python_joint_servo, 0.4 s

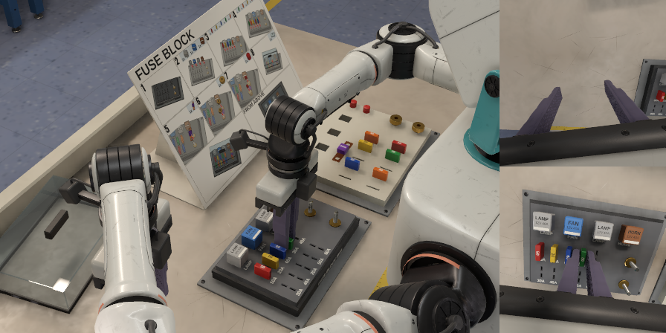R joints 84 12 -86 101 -95 94 82, 380 16 33, 0 0 -100, 12 -99 0, 14. L joints 136 67 -125 113 -71 91 60, 392 334 146, 0 -1 -100, 32 -95 0, 80. Torso joints 300. Base. Camera -100 726 953, 46 -59 -66, -79 -62 0
right.servo_j([1.468, 0.202, -1.498, 1.768, -1.659, 1.638, 1.434])
right.gripper.move(0.014)
left.servo_j([2.373, 1.164, -2.183, 1.977, -1.243, 1.585, 1.044])
left.gripper.move(0.080)
torso.move(0.300)
base.move(0.000, 0.000, 0.000)

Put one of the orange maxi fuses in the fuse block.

right.servo_j([1.484, 0.200, -1.483, 1.768, -1.640, 1.653, 1.435])
right.gripper.move(0.023)
